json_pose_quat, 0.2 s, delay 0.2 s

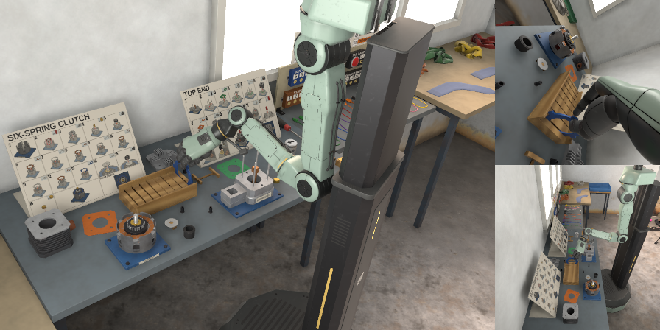R 490 37 123, 49 -9 -87, 34 94 9, 3, tips 19 40 148, 21 72 151, 8 52 90, -14 48 79. Base. Camera -424 1201 1178, 41 -71 -58, -84 -54 8
{"arm": {"position": [0.490, 0.037, 0.123], "rotation": [0.259, 0.179, 0.949, 0.001], "gripper": 0.003, "thumb": [0.019, 0.040, 0.148], "index": [0.021, 0.072, 0.151], "middle": [0.008, 0.052, 0.090], "ring": [-0.014, 0.048, 0.079]}, "base": [0.000, 0.000, 0.000]}

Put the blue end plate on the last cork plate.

{"arm": {"position": [0.490, 0.037, 0.121], "rotation": [0.260, 0.179, 0.949, 0.001], "gripper": 0.001, "thumb": [0.020, 0.042, 0.149], "index": [0.022, 0.067, 0.151], "middle": [0.008, 0.053, 0.089]}}
